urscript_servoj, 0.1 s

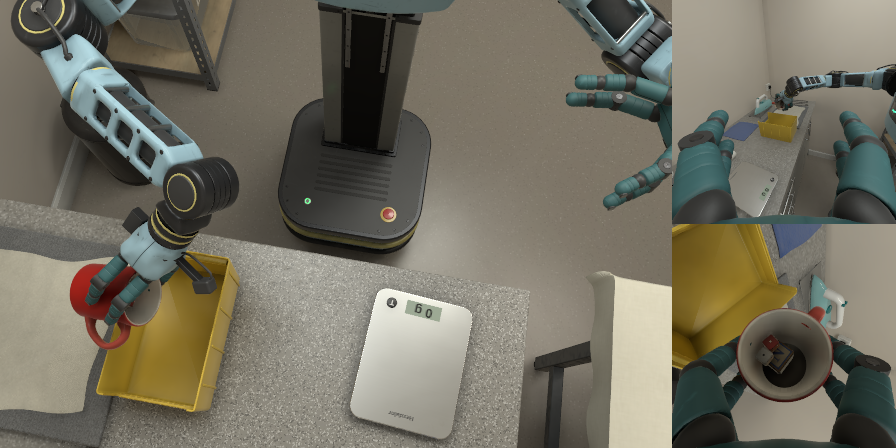R joints 80 35 -81 93 -145 101 -101, 615 -240 228, 53 -51 -68, 66 -26 70, 68, tips 19 -41 131, 19 43 131, -19 41 131, -19 -40 131. L joints 5 46 42 113 -50 89 -132, 385 313 432, 36 -93 -7, -93 -35 -5, 112, tips 19 66 131, 19 -66 131, -19 -66 131, -19 66 131. Torso joints 823. Camera 726 76 1057, -30 -6 -95, -18 98 0
servoj([1.4010, 0.6080, -1.4160, 1.6237, -2.5275, 1.7563, -1.7614]) # right
rq_move(100) # right
set_thumb([0.019, -0.041, 0.131]) # right
set_index([0.019, 0.043, 0.131]) # right
set_middle([-0.019, 0.041, 0.131]) # right
set_ring([-0.019, -0.040, 0.131]) # right
servoj([0.0838, 0.8021, 0.7414, 1.9690, -0.8736, 1.5472, -2.3057]) # left
rq_move(0) # left
set_thumb([0.019, 0.066, 0.131]) # left
set_index([0.019, -0.066, 0.131]) # left
set_middle([-0.019, -0.066, 0.131]) # left
set_ring([-0.019, 0.066, 0.131]) # left
set_torso([0.823])

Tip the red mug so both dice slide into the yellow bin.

servoj([1.4609, 0.5516, -1.5953, 1.5876, -2.5948, 1.7944, -1.7693]) # right
rq_move(134) # right
set_thumb([0.019, -0.019, 0.127]) # right
set_index([0.019, 0.010, 0.125]) # right
set_middle([-0.019, 0.007, 0.124]) # right
set_ring([-0.019, -0.008, 0.124]) # right
servoj([0.0790, 0.7965, 0.7437, 1.9700, -0.8753, 1.5505, -2.3102]) # left
set_torso([0.825])
